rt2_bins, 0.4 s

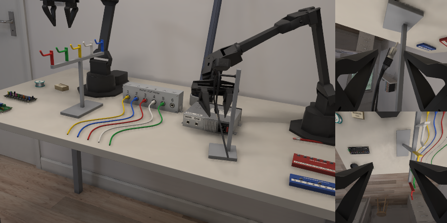R 300 -470 1122, 1 1 -100, 0 100 1, 66. L 352 154 913, 73 36 -58, -47 88 -5, 47. Camera 1262 355 1268, -86 -35 -36, -39 92 5

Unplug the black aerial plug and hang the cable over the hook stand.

0 128 128 128 128 128 128 0 122 127 125 129 137 129 47
